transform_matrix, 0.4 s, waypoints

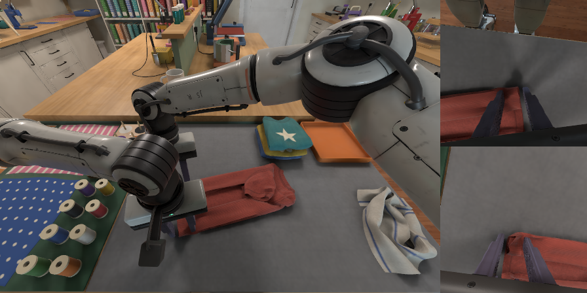R 393 118 836, -17 -4 -98, 26 -97 0, 38. L 285 92 837, 3 1 -100, -26 97 0, 38. Base. Head 0 46. Camera 150 0 1257, 70 0 -72, 0 -100 0
right matrix: 0.951 0.257 -0.169 0.393 0.254 -0.966 -0.043 0.118 -0.174 -0.002 -0.985 0.836; gripper: 0.038
left matrix: -0.966 -0.257 0.032 0.285 -0.257 0.966 0.008 0.092 -0.033 0.000 -0.999 0.837; gripper: 0.038
base: 0.000 0.000 0.000
head: -0.001 0.798

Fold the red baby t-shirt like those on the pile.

right matrix: 0.952 0.257 -0.169 0.393 0.254 -0.966 -0.041 0.116 -0.174 -0.004 -0.985 0.833; gripper: 0.034
left matrix: -0.967 -0.253 0.027 0.285 -0.253 0.967 0.011 0.090 -0.029 0.004 -1.000 0.835; gripper: 0.034
head: -0.001 0.800
